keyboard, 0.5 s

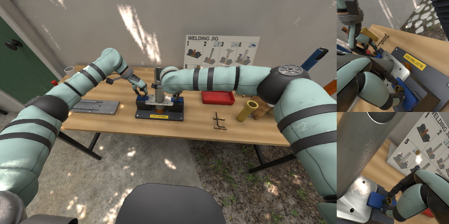R 41 428 423, 0 100 0, 43 0 90, 9, tips 13 24 104, 13 55 105, 5 37 55. L -142 427 439, 0 100 0, -98 0 21, 9, tips 13 -25 103, 14 -55 105, 6 -37 53. Base. Head 5 45. Camera 1352, -1 79 61, 100 1 0

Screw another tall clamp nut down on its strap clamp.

R> f1 w1 q16 z5 middle 0 -2 4 L> a1 f1 q16 z5 thumb 0 1 1 index -1 -2 1 middle 0 1 5
